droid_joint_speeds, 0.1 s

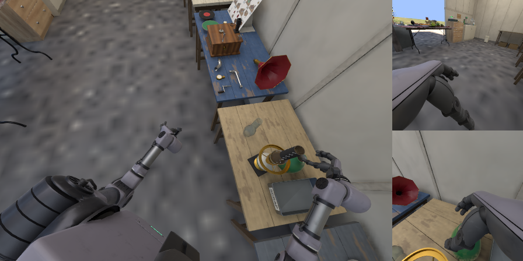R joints 14 25 93 29 -54 51, 620 -385 956, 39 53 -76, 81 -59 0, 70, tips 15 4 124, 24 89 126, 5 89 126, -11 40 66, -27 38 59. L joints -10 11 100 141 66 -56, 442 366 777, 64 10 -77, 12 -99 -3, 96, tips 15 12 123, 26 -105 124, 5 -106 125, -16 -106 122, -40 -102 103. Torso joints 508. Base. Camera 210 31 1597, 33 21 -92, 53 -85 0

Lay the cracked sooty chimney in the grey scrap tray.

[-0.32, 0.34, 0.80, 0.44, -0.35, 0.11, 0.27, 0.000, 0.000, 0.000, 0.000, 0.000, 0.000, 0.000, 0.000, 0.000, 0.000, 0.000, 0.000, 0.000, 0.000, 0.000, 0.00, 0.00, 0.00, 0.00, 0.00, 0.00, 0.00, 0.000, 0.000, 0.000, 0.000, 0.000, 0.000, 0.000, 0.000, 0.000, 0.000, 0.000, 0.000, 0.000, 0.000, 0.000, 0.000, 0.000, 0.000, 0.00]
